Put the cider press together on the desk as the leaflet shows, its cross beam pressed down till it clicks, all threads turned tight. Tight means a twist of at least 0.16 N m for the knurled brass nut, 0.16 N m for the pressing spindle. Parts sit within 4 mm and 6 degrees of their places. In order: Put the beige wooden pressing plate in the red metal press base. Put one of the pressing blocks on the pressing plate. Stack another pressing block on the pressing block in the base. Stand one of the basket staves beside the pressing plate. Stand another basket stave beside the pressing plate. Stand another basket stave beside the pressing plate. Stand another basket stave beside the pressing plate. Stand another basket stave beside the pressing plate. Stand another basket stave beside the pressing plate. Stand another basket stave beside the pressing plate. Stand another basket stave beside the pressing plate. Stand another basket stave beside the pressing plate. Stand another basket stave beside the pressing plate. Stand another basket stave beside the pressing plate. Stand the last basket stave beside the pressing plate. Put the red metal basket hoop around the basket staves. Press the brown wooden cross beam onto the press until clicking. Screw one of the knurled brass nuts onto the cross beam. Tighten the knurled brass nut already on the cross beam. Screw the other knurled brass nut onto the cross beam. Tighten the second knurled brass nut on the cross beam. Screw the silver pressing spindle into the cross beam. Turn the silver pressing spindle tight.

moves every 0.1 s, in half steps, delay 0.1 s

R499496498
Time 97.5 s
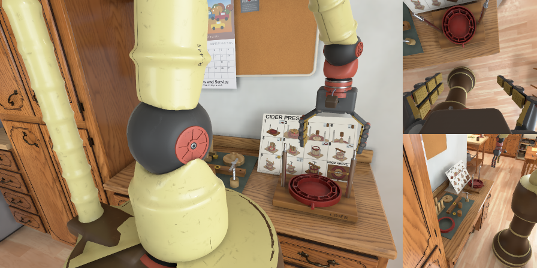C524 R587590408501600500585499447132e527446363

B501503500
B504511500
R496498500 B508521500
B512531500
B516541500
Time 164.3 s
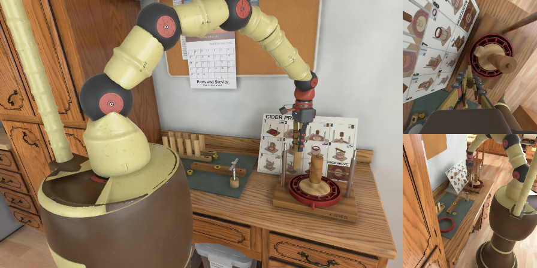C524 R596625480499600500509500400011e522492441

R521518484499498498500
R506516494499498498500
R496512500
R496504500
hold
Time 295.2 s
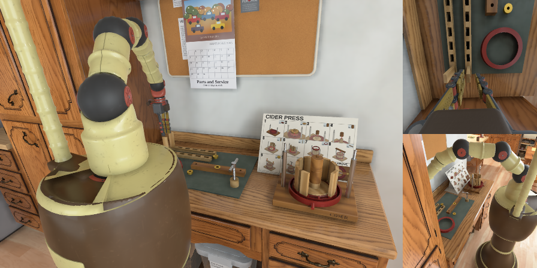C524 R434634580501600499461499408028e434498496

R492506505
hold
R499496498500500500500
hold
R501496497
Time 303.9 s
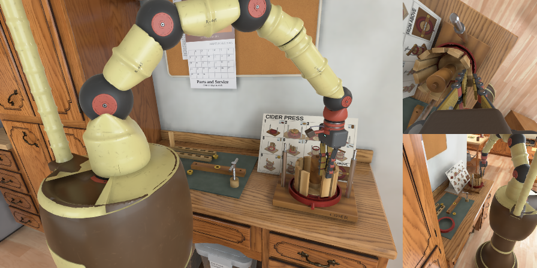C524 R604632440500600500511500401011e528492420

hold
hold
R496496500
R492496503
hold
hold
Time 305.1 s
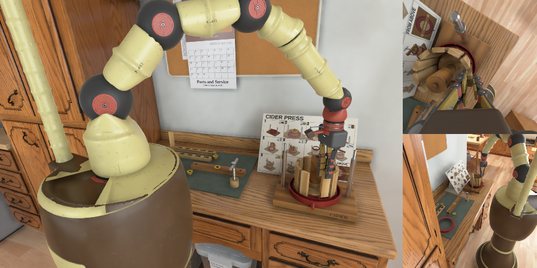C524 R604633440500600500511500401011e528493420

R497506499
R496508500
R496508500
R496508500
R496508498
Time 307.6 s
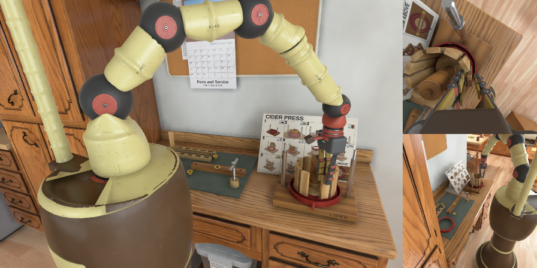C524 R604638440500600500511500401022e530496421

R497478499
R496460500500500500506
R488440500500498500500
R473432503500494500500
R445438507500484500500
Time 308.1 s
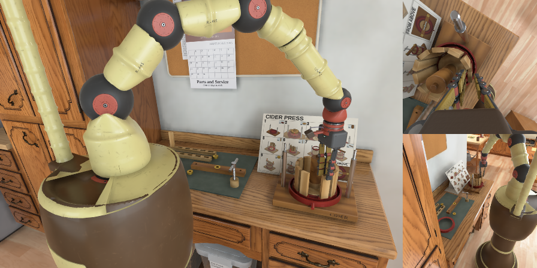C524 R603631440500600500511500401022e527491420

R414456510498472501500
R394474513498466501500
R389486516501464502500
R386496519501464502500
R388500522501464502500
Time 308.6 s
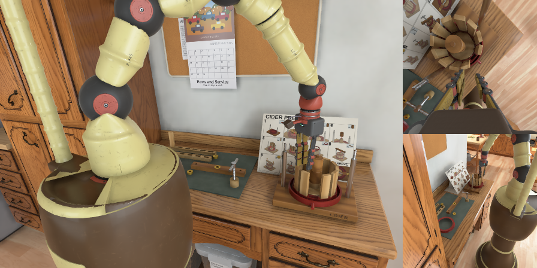C524 R582621444501600500535500406028e514475422

R389500531499464503500
R394500542499464503500
R399502553500464500500
R403502560501466502500
R407500567501466502500
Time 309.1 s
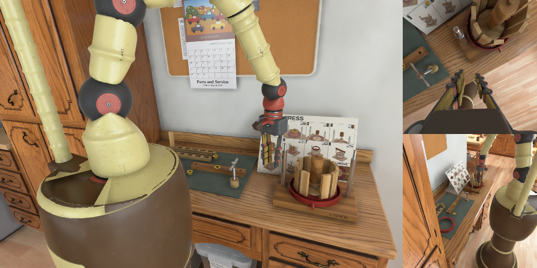C524 R554623453501600500564499423028e501466428

R413500572501464502500
R417502577501464502500
R419502581501464502500
R423502583501464502500
R426502585501464502500
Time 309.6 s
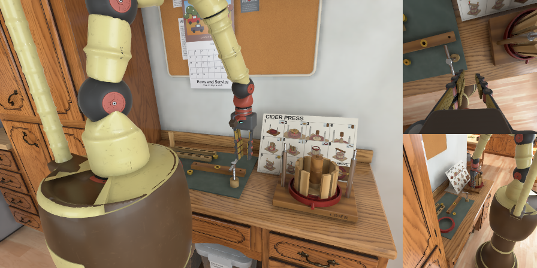C524 R532624473500600499585499448028e489464440

R429502589501464502500
R432502591501464502500
R432502591504464502500
R434500590504464502500
R434502590501464502500
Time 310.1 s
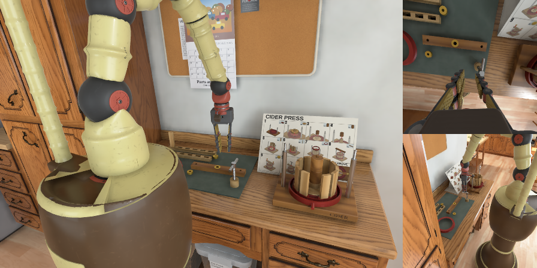C524 R513625497500600499598499478028e479466454

R435502592501464502500
R432502591501464502500
R434500593504466502500
R434502590504466502500
R436502589503464501500
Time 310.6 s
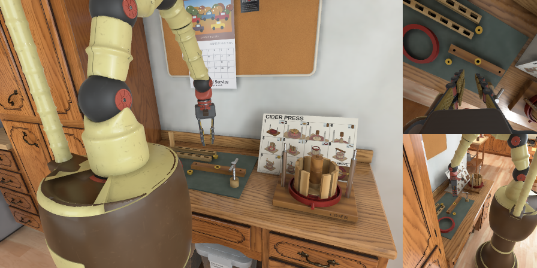C524 R495626521500600499599500511028e468471467

R436502589501464502500
R435500592501464502500
R434502590502464503500
R434502590504464502500
R435502587503464501500
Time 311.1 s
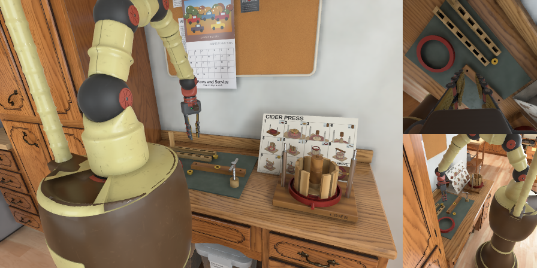C524 R477628546500600499590500543028e458479479

R435502587503464501500
R433500588503464501500
R433502588503464501500
R434502590503464501500
R435504587502464503500
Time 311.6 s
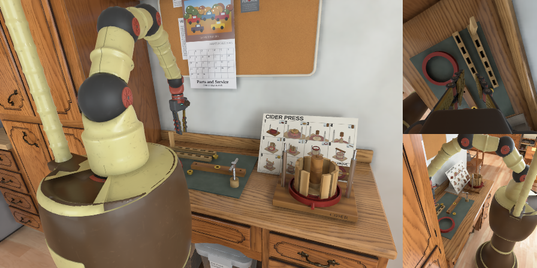C524 R459629570501600499571500570028e448491491

R438504585502466503500
R441506578503468501500
R451510565503472501500
R462512548503478501500
R478512528503486501500
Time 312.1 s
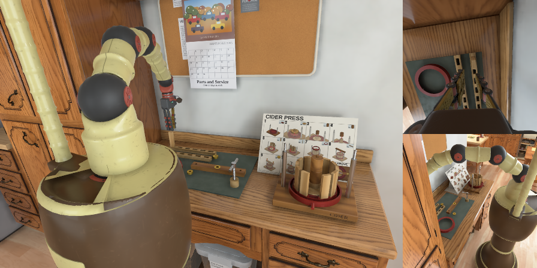C524 R443632592500600499547501588028e439509501

R488508515503492501500
R497504502503496501500
hold
hold
hold
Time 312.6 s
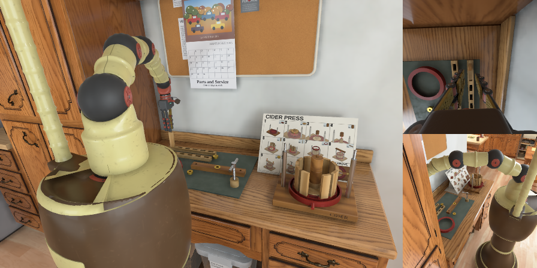C524 R439634597500600500540500592028e437515503

hold
hold
R502496496
R506496494
hold
hold
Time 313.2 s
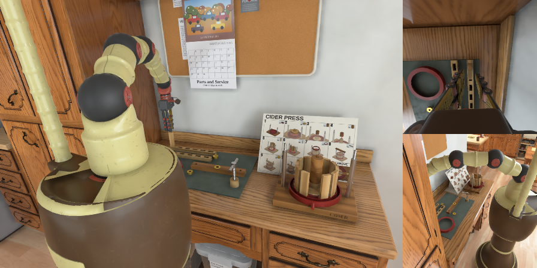C524 R440635597500600500540500592028e437515503

hold
R500510496
R500526496
R500540496
R501540497
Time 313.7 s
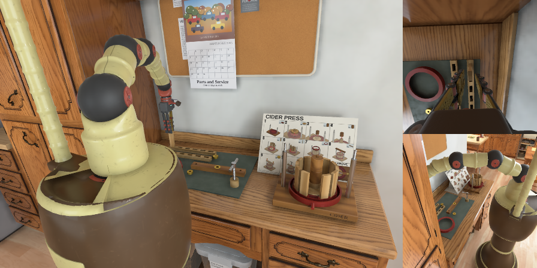C524 R440639597500600500540500592028e438517504

R500532496
R500516496
R500504496
hold
hold
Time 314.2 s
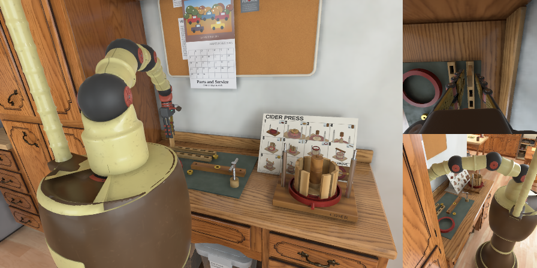C524 R440645597500600500540500592028e438523505

R502494496502500499479
hold
R500496496
hold
hold
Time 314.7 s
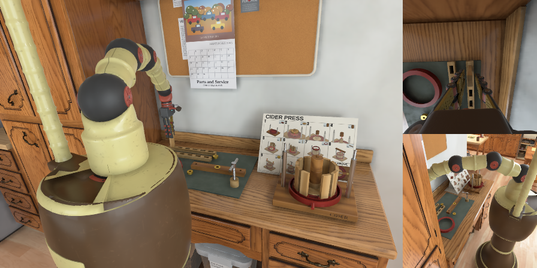C524 R440645597500600500540500592025e437523505

hold
hold
hold
R501492497
R501476497500500500496
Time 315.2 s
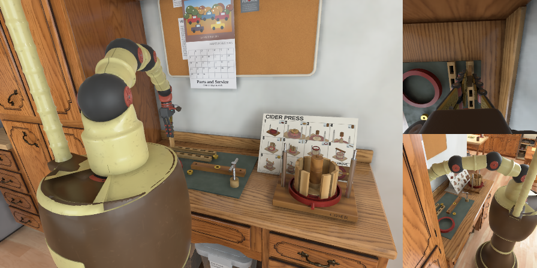C524 R440645597500600500540500592011e437523505

R501456494
R507434486
R517426475
R536430453
R553442430498500501500
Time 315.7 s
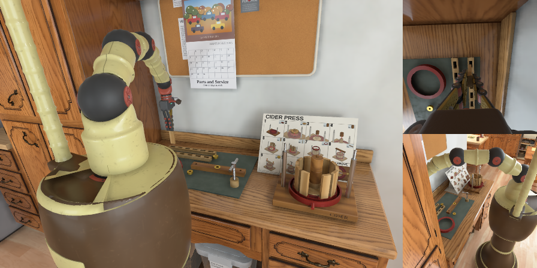C524 R442632594501600501540499592011e438511502

R564456414
R569466411
R569476411
R569480411
R569480408
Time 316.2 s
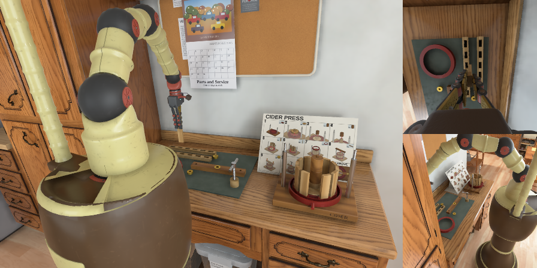C524 R459624572500600501540499592011e447489491

R569480408
R569478408
R569480408
R570480410
R571480411
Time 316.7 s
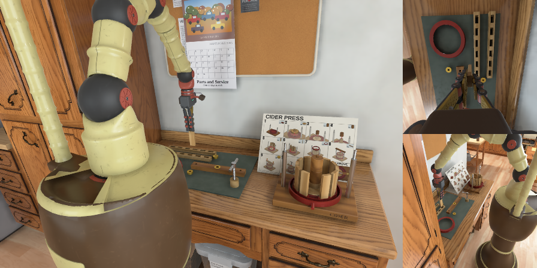C524 R477619549500600501540499592011e457476478

R571480411
R572480413
R572480413
R575480414
R576480415
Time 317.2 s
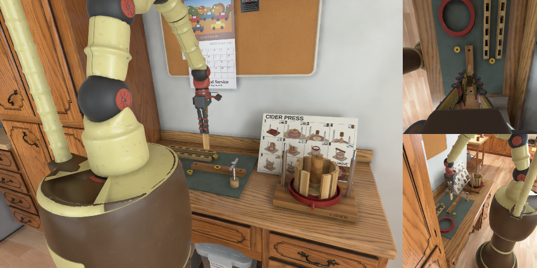C524 R497615526500600501540500592011e466466465

R577480417
R577482417
R578482419
R581480419
R582480421
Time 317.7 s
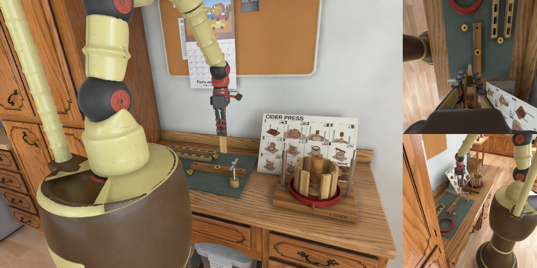C524 R517611504500600500540500592011e476461452

R583480423
R584480424
R586480426
R586482426
R587482428
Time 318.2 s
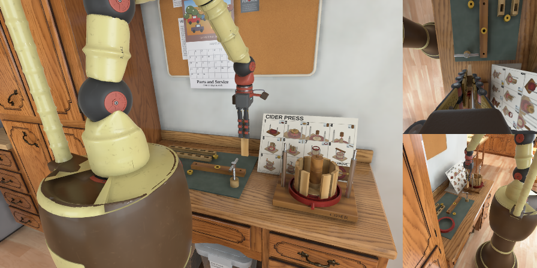C524 R539606484499600500540500592011e485458440

R588480429
R588480429502500499500
R588482429
R588482429
R588480429
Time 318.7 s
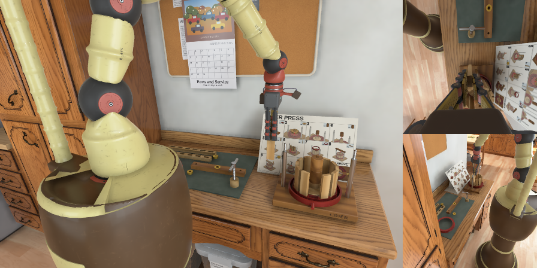C524 R562602466499600501540499592011e495459430

R585482429
R584486432
R583500433
R579518435
R566544443
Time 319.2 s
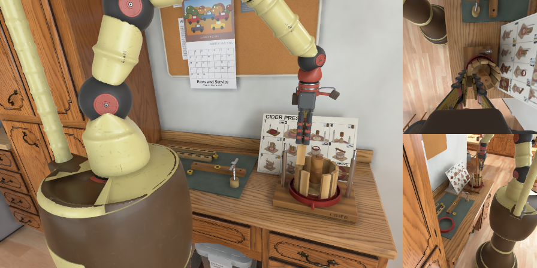C524 R586601447499600501540500592011e507464421

R548570460
R524590478
R509594492
R496584498
R496568500
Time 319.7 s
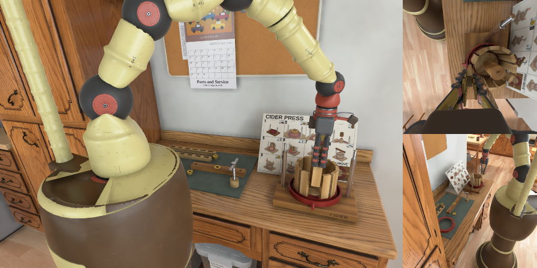C524 R595622439499600500540500592011e520479419

R496544500
R496526500
R496510500
R496504500
hold
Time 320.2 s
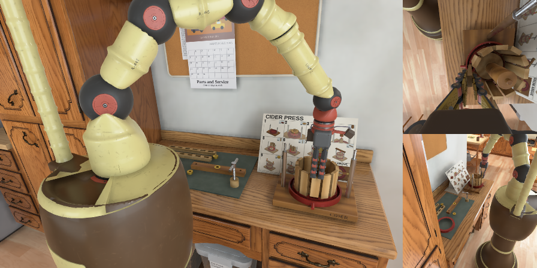C524 R595631439500600501540500592011e524487420

R497498499
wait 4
R496496500
R494494502
R494494502
hold
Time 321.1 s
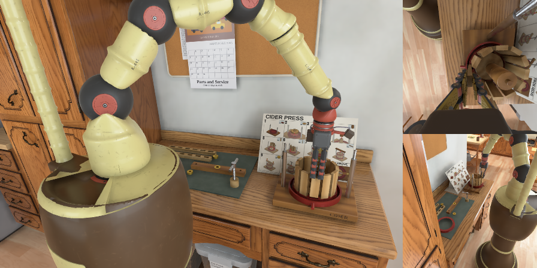C524 R595631440500600501540500592011e524487420

hold
hold
R497498499
R499498503499502498500
R503498508
R504498509
